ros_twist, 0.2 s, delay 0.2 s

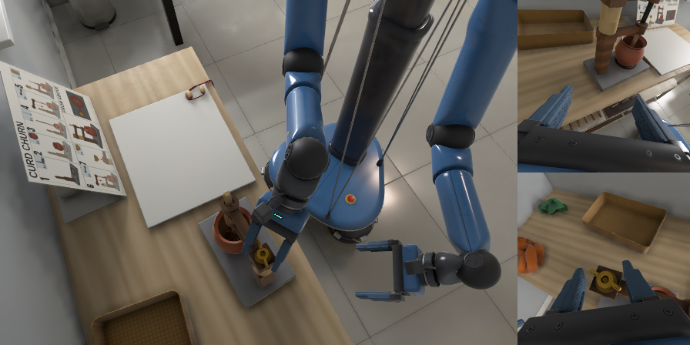R 684 104 310, 70 7 -71, 11 -99 0, 58. L 559 288 212, 42 -71 -57, -86 -50 -1, 94. Base. Camera 822 215 1054, -34 -28 -90, -61 80 -2

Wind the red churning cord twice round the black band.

right_twist: {linear: {x: -0.005, y: 0.000, z: -0.001}, angular: {x: 0.00, y: 0.00, z: 0.00}}
right_gripper: {position: 0.018}
left_twist: {linear: {x: 0.000, y: 0.000, z: 0.000}, angular: {x: 0.00, y: 0.00, z: 0.00}}
left_gripper: {position: 0.094}
cmd_vel: {linear: {x: 0.000, y: 0.000}, angular: {z: 0.00}}
